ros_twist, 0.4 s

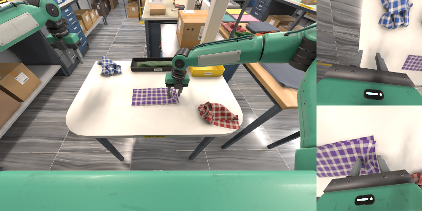R 578 -85 16, -1 7 -100, 6 -100 -7, 50. L 672 414 161, 0 0 -100, 0 -100 0, 41. Base. Head 0 52. Camera 131 1 488, 61 0 -79, 0 -100 0

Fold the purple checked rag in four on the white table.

right_twist: {linear: {x: -0.001, y: 0.000, z: -0.015}, angular: {x: 0.00, y: 0.00, z: 0.00}}
right_gripper: {position: 0.050}
left_twist: {linear: {x: 0.000, y: 0.000, z: 0.000}, angular: {x: 0.00, y: 0.00, z: 0.00}}
left_gripper: {position: 0.041}
cmd_vel: {linear: {x: 0.000, y: 0.000}, angular: {z: 0.000}}
head: {pan: 0.00, tilt: 0.00}
